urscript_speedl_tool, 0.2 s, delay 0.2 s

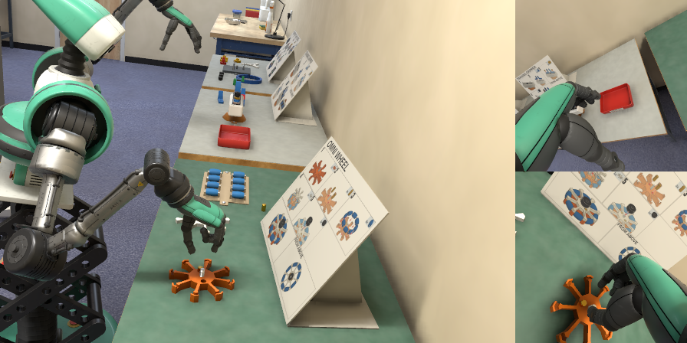R -40 585 967, 3 100 0, 96 -3 28, 19, tips 15 23 124, 15 71 126, 6 43 73, -10 40 66, -21 40 59. L -219 315 1764, 0 100 0, -95 0 -33, 96, tips 15 12 123, 21 -106 124, 4 -106 125, -13 -107 122, -28 -104 102. Base. Camera 663, 5 38 92, 99 -13 0

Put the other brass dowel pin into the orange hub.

speedl(in_tool([-0.002, 0.000, 0.001, 0.00, 0.00, 0.00]), a=5) # right
rq_move(203) # right
set_thumb([0.000, 0.000, 0.000]) # right
set_index([0.000, 0.000, 0.000]) # right
set_middle([0.000, 0.000, 0.000]) # right
set_ring([0.000, 0.000, 0.000]) # right
set_little([0.000, 0.000, 0.000]) # right
speedl(in_tool([0.002, 0.000, -0.001, 0.00, 0.00, 0.00]), a=5) # left
rq_move(0) # left
set_thumb([0.000, 0.000, 0.000]) # left
set_index([0.000, 0.000, 0.000]) # left
set_middle([0.000, 0.000, 0.000]) # left
set_ring([0.000, 0.000, 0.000]) # left
set_little([0.000, 0.000, 0.000]) # left
set_base([0.001, 0.061, 0.00])
